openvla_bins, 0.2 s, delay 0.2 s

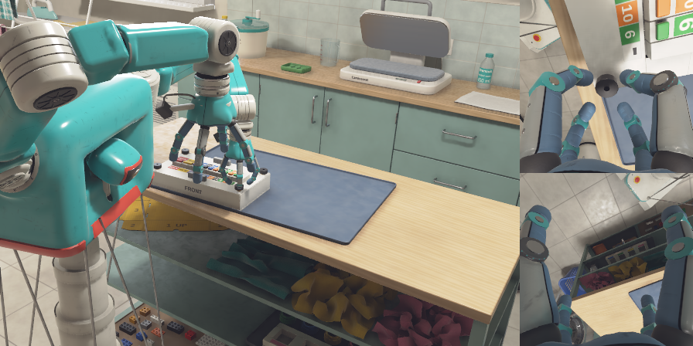R -85 -22 1001, -4 91 41, 25 -38 89, 126, tips 0 -73 123, 72 0 123, 0 72 123, -72 0 123. L -58 21 1582, -3 91 41, -6 -41 91, 41, tips 0 27 123, 27 0 123, 0 -27 123, -27 0 123. Base. Camera 756, 4 -91 -40

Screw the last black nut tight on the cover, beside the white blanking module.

128 128 128 128 128 128 255 128 128 128 128 128 128 128 128 128 128 128 128 128 133 131 128 130 129 85 128 128 128 128 128 128 128 128 128 128 128 128 128 128 128
